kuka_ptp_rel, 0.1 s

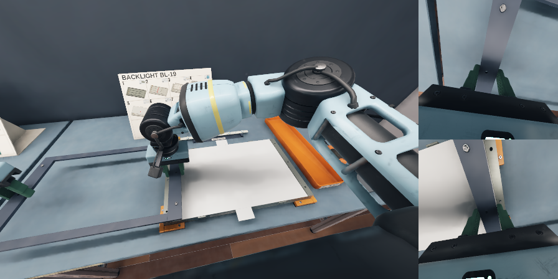R joints 125 2 -107 88 -78 74 83, 455 54 85, 0 0 -100, 2 100 0, 38. L joints 111 78 -91 94 90 -87 15, 460 512 85, 0 -1 -100, -2 -100 1, 38. Torso joints 431. Base. Head -10 45. Camera 181 -14 493, 70 -13 -70, -18 -98 0

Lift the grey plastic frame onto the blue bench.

R: PTP_REL {A1 -1.00, A2 -4.47, A3 0.49, A4 -5.55, A5 0.39, A6 0.83, A7 -0.83}
R: GRIP(0.0)
L: PTP_REL {A1 -0.68, A2 0.00, A3 0.57, A4 -4.76, A5 0.17, A6 0.11, A7 -4.77}
L: GRIP(0.0)
